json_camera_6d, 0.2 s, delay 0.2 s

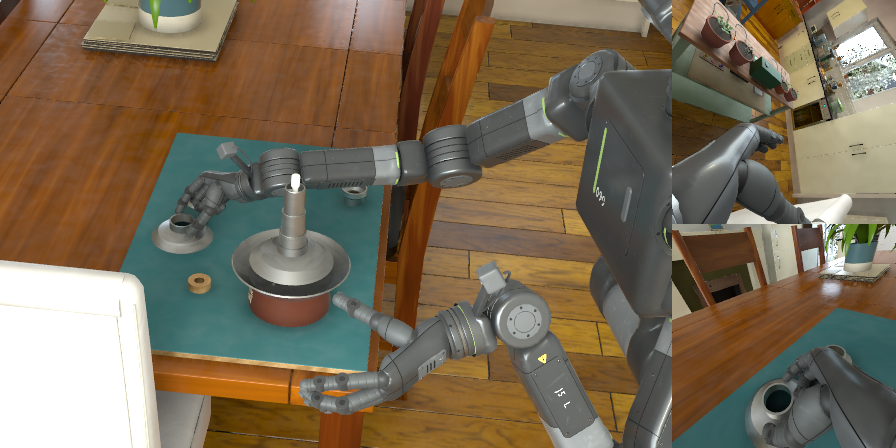R -273 -11 2036, -67 72 18, -37 -53 76, 40, tips 15 8 124, 15 81 125, 7 44 74, -10 41 66, -22 39 60. L -11 138 1285, -95 -22 23, 31 -81 51, 96, tips 15 12 123, 21 -106 124, 4 -106 125, -13 -107 122, -28 -104 102. Base. Camera 1958, 6 -83 -55
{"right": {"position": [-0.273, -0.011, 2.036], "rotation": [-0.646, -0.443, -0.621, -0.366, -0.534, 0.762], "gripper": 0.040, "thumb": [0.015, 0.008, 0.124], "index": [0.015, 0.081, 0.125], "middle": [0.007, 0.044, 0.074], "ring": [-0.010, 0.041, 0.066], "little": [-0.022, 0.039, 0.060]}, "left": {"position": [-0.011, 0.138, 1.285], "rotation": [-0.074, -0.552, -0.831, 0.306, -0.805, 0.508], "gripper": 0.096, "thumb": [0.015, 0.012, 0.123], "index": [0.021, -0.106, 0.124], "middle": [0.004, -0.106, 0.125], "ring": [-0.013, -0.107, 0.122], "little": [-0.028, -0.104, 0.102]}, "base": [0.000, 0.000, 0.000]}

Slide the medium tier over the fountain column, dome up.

{"right": {"position": [-0.276, -0.007, 2.038], "rotation": [-0.643, -0.452, -0.618, -0.358, -0.536, 0.764], "gripper": 0.012, "thumb": [0.015, 0.016, 0.124], "index": [0.015, 0.073, 0.125], "middle": [0.007, 0.044, 0.074], "ring": [-0.010, 0.041, 0.066], "little": [-0.022, 0.039, 0.060]}, "left": {"position": [-0.010, 0.137, 1.285], "rotation": [-0.073, -0.551, -0.831, 0.306, -0.805, 0.507], "gripper": 0.096, "thumb": [0.015, 0.012, 0.123], "index": [0.021, -0.106, 0.124], "middle": [0.004, -0.106, 0.125], "ring": [-0.013, -0.107, 0.122], "little": [-0.028, -0.104, 0.102]}, "base": [0.000, 0.000, 0.000]}
